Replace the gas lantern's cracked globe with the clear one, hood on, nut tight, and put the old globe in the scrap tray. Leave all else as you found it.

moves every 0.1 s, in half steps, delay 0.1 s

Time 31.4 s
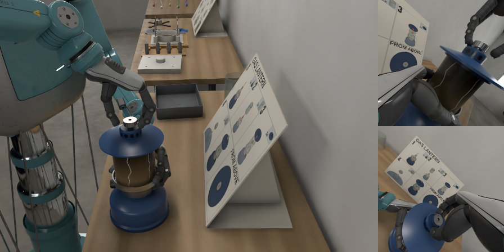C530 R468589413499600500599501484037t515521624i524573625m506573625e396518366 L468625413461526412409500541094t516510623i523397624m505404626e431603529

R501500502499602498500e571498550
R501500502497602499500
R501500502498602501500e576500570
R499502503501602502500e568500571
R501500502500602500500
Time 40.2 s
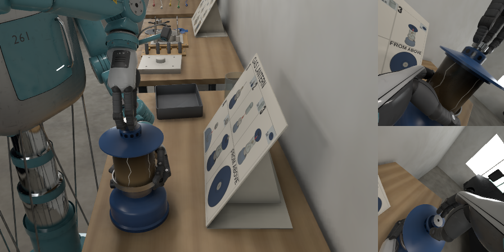C530 R468588414501600500493500400037t515521624i523573625m506573625e422518391 L468625413461526412409500541095t516510623i523397624m504403626e431603529

Rt500502500i500498500m500498500
R500502500t500507500i500493500m500493500
Rt500502500i500497500m500498500
Rt500505499i500498499m500498499
R498500501500498500500t500501500i500498500m500498500
R498500501500494500500t500503500i500496500m500496500
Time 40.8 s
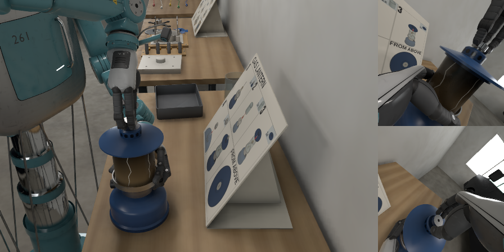C530 R468589414500600500494500400027t515526624i523568625m506569625e422518391 L468625413461526412409500541095t516510623i523397624m504403626e431603529

R499500498500476500500t500502501
R499500498500454500500t500503500i500501500m500496500
R500498500500428500500t500504500m500501500e469478464
R500498500500408500500t500505499i500497500m500498500
R497500499500400500500t500510497i500494499m500495498
